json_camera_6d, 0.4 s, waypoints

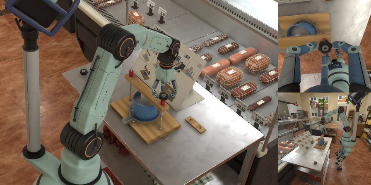R 109 1 1762, -4 77 64, 3 64 -77, 49, tips 0 -32 147, 28 16 146, -28 16 147. Base. Camera 1388, 4 -76 -65
{"arm": {"position": [0.109, 0.001, 1.762], "rotation": [0.999, 0.013, 0.047, 0.028, 0.637, -0.770], "gripper": 0.049, "thumb": [0.000, -0.032, 0.147], "index": [0.028, 0.016, 0.146], "middle": [-0.028, 0.016, 0.147]}, "base": [0.000, 0.000, 0.000]}

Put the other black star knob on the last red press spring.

{"arm": {"position": [0.080, -0.042, 1.772], "rotation": [0.943, -0.180, 0.280, 0.330, 0.610, -0.721], "gripper": 0.054, "thumb": [0.000, -0.035, 0.147], "index": [0.030, 0.018, 0.146], "middle": [-0.030, 0.017, 0.147]}, "base": [0.000, 0.000, 0.000]}
